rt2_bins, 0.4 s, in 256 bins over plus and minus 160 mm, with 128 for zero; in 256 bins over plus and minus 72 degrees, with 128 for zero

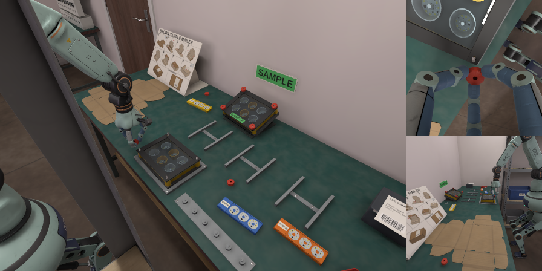R 384 75 104, 0 0 -100, -100 7 0, 20, tips 0 -17 146, 17 10 146, -16 8 146. Base. Camera 161 -619 694, 48 59 -65, 75 -66 -4

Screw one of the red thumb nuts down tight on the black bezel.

0 130 126 123 128 128 128 246 128 128 128 128 128 128 128 128 128 128 128 128
